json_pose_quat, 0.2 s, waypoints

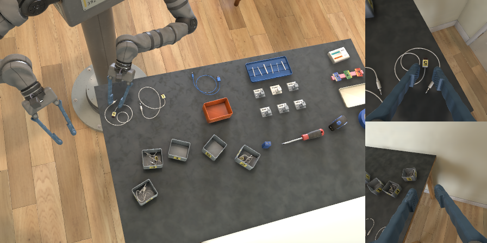R 494 -396 1098, 79 4 -61, 5 -100 0, 36. L 388 -153 851, 38 -52 -77, -81 -59 0, 27. Camera 941 -390 2226, -22 28 -93, 60 80 10
{"right": {"position": [0.494, -0.396, 1.098], "rotation": [0.010, -0.898, -0.023, -0.439], "gripper": 0.036}, "left": {"position": [0.388, -0.153, 0.851], "rotation": [0.153, 0.837, -0.428, 0.303], "gripper": 0.027}}

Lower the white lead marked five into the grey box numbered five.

{"right": {"rotation": [0.011, -0.898, -0.023, -0.439]}, "left": {"position": [0.407, -0.178, 0.817], "rotation": [0.155, 0.838, -0.426, 0.304]}}
